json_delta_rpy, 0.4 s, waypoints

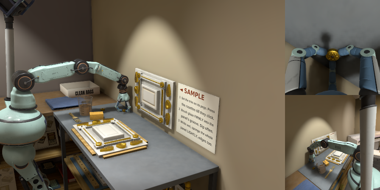R 704 46 2, 7 0 -100, -27 96 -2, 31, tips 0 -23 133, 21 12 133, -20 12 133. Base. Camera -225 -1932 755, 46 84 -27, 88 -48 1

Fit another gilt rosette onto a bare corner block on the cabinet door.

{"arm": {"position": {"x": 0.0, "y": 0.0, "z": 0.2}, "grip": 0.11, "thumb": {"thumb_x": 0.0, "thumb_y": 0.7, "thumb_z": -1.3}, "index": {"index_x": -5.1, "index_y": -2.6, "index_z": -2.6}, "middle": {"middle_x": 4.8, "middle_y": -2.7, "middle_z": -3.2}}, "base": {"forward": 0.0, "left": 0.2, "turn_left": 0.0}}
